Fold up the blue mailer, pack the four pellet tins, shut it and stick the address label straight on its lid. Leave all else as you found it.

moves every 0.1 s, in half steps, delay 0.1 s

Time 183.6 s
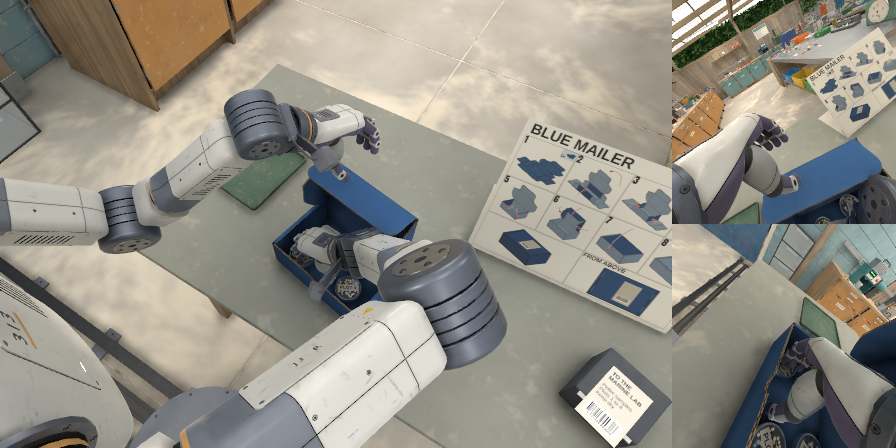C559 R490711350495600502427495568067t515506624i521588625m504588626r488588622l472590609e527599288 L511645368531595504434524429052t515487624i521420625m504420625r488419621l473417609e414657346

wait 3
L499500498
L498500497
hold
hold
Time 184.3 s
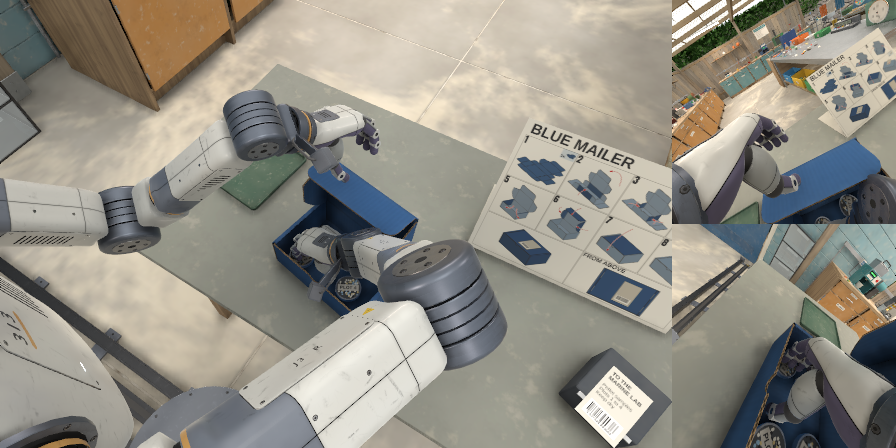C559 R490711350495600502427495568067t515506624i521588625m504588626r488588622l472590609e527600288 L511645368531595504434524429052t515487624i521420625m504420625r488419621l473417609e414657346

hold
Rt505502501i501503500
Rt529517500i501512499m500510501r500504500l500501500
Rt551542488i503533490m500528500r499516498l498506498
Rt550565469i504543480m500548489r497535493l493519490
R500500500t522575454i504537478m501547481r495548479l490526483
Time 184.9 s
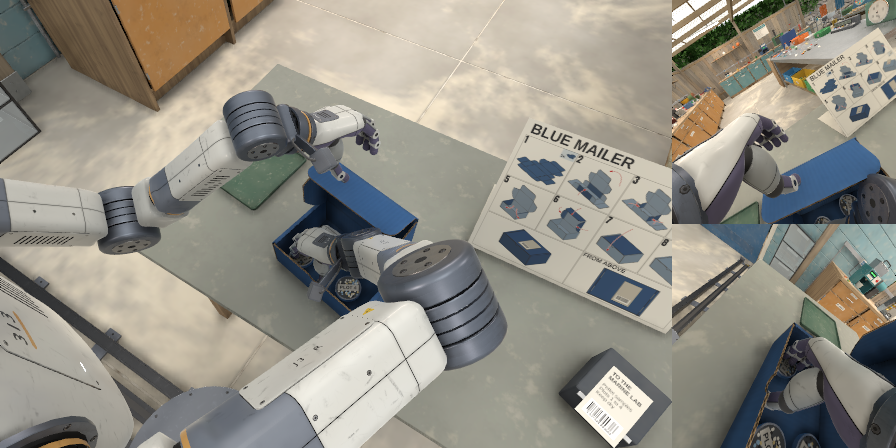C559 R490711350495600502427495568064t544522624i522603623m504600627r487594621l472592608e527600288 L511645368531595504434524429052t515487624i521420625m504420625r488419621l473417609e414657346

Rt491561458i503522483m501535479r496538478l490527477
Rt481533478i502511489m500519484l494518483
Rt490508496i501503496m500506494l497511488
Rt496496507i501494506m500476515r500492508l499502497
